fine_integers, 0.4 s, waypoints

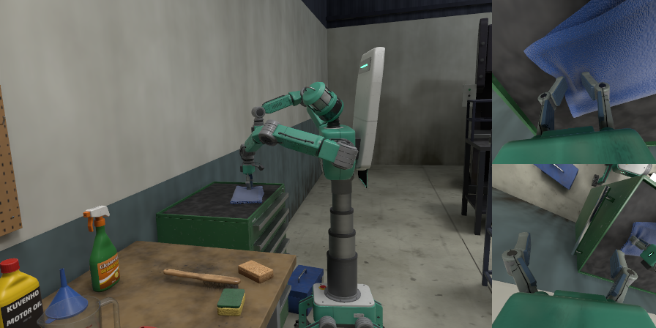R 467 -401 272, 0 0 -100, 0 100 0, 116. L 504 -123 77, -1 0 -100, 16 99 0, 27. Base. Camera 213 2010 594, 14 -97 -17, -99 -13 -5
46670,-40129,27158,-70,-31397,-66,11571,50416,-12330,7670,-2530,-31252,6,2652,0,0,0

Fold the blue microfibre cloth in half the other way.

46718,-40095,27154,-70,-31393,-60,11570,50498,-11352,7297,-2485,-31222,-52,877,-1,-3,0
